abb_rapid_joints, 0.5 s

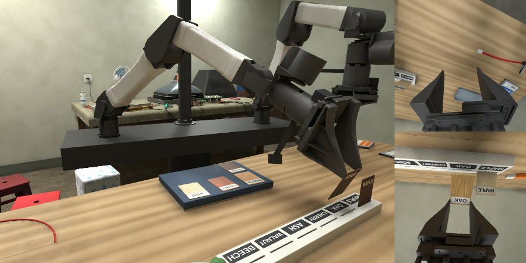R joints 37 55 65 -2 115 14, 631 48 97, 90 15 -42, -15 99 3, 44. L joints 3 29 78 75 90 38, 418 255 136, -2 0 -100, -58 81 1, 75. Camera 907 -347 254, -90 38 -22, 39 92 0
T_ROB_R: MoveAbsJ [36.6,54.8,64.9,-2.1,114.5,14.3], vmax, fine, tool0;
T_ROB_R: g_MoveTo 43.7;
T_ROB_L: MoveAbsJ [2.7,28.8,77.6,74.7,89.7,38.2], vmax, fine, tool0;
T_ROB_L: g_MoveTo 75.0;

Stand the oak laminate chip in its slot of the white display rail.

T_ROB_R: MoveAbsJ [36.3,58.3,64.6,-10.6,114.8,11.8], vmax, fine, tool0;
T_ROB_R: g_MoveTo 33.7;
